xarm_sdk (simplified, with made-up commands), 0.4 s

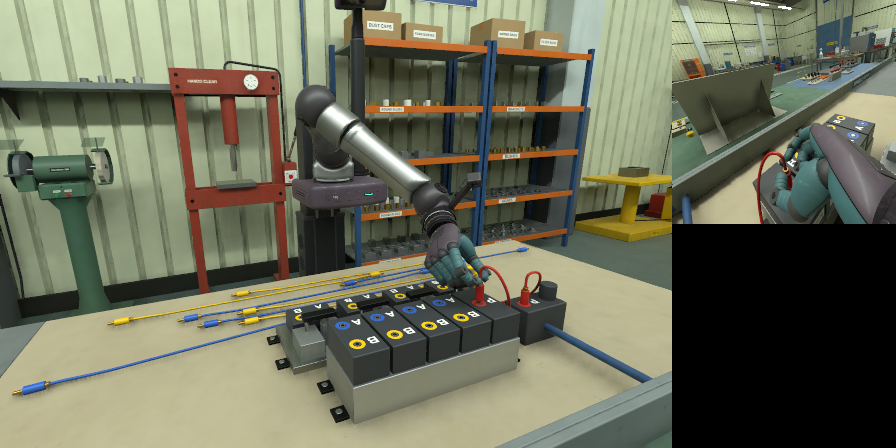R 777 -13 959, 70 25 -66, 46 -87 17, 8, tips 18 31 106, 18 64 108, 7 44 71, -10 41 61, -22 40 57. Base. Camera 1193 -436 1212, -90 35 -25, 37 93 -3
arm.set_servo_cartesian([777.5, -13.0, 958.8, 166.0, -46.8, 38.3])
arm.set_gripper_position(74)
arm.move_thumb(18.4, 30.6, 106.1)
arm.move_index(17.8, 63.9, 108.0)
arm.move_middle(6.5, 44.0, 71.1)
arm.move_ring(-10.1, 40.8, 61.5)
arm.move_little(-21.6, 39.7, 56.5)
base.move(0.0, 0.0, 0.0)

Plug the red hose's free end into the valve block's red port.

arm.set_servo_cartesian([777.6, -13.3, 959.0, 165.7, -46.7, 38.6])
arm.set_gripper_position(23)
arm.move_thumb(17.6, 35.4, 106.2)
arm.move_index(17.9, 58.9, 108.0)
arm.move_middle(6.5, 44.1, 73.6)
arm.move_ring(-9.9, 41.1, 65.4)
arm.move_little(-20.8, 39.3, 59.5)
base.move(0.1, 0.0, 0.0)
